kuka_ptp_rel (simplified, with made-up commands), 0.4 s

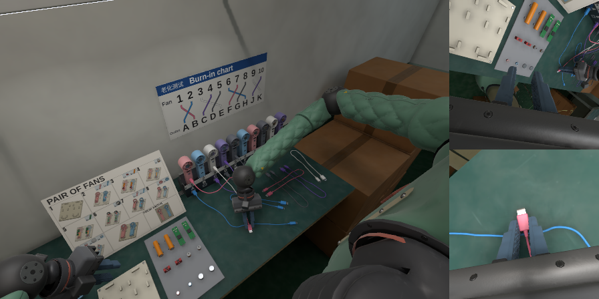R joints 71 27 -108 112 -89 62 106, 475 58 20, -42 20 -88, 43 90 0, 15. L joints 108 104 -118 126 -75 66 -147, 486 514 255, 14 -48 -87, 24 -83 50, 24. Torso joints 795. Base. Camera 122 372 842, 64 -40 -66, -57 -82 -5

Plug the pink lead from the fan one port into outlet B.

R: PTP_REL {A1 3.58, A2 -2.50, A3 0.24, A4 5.35, A5 2.97, A6 7.20, A7 -7.78}
R: GRIP(0.0)
L: PTP_REL {A1 0.01, A2 0.05, A3 0.01, A4 -0.04, A5 0.05, A6 0.03, A7 -0.09}
